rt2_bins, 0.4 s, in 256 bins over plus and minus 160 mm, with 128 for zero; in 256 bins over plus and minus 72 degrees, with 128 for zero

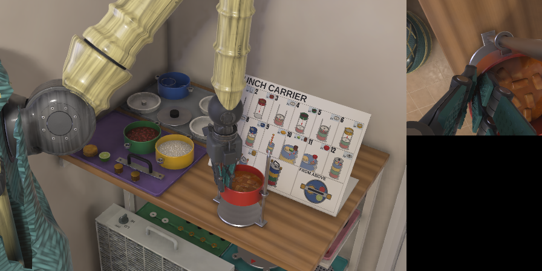R 247 -607 987, 0 -2 -100, 8 -100 2, 8. Base. Camera -882 -269 1985, 79 -20 -59, -23 -97 2

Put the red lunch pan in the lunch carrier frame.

0 128 128 87 128 128 128 254 128 128 128
